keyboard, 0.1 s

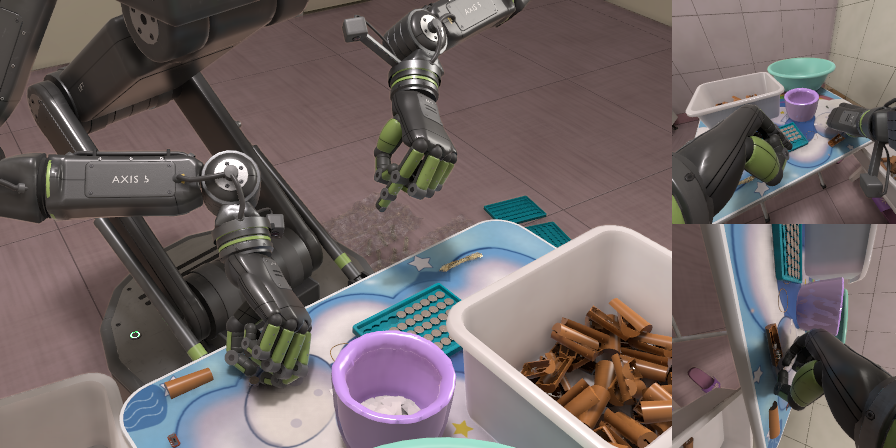R -89 622 561, -34 74 -58, 87 3 -49, 0, tips 18 36 106, 19 58 108, 7 44 74, -10 41 66, -22 39 60. L 59 505 742, -42 80 -42, -48 20 85, 0, tips 21 -44 81, 18 -48 125, 6 -44 75, -10 -40 66, -22 -39 60. Camera 624, 0 59 81, 100 0 0

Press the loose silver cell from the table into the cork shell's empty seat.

-
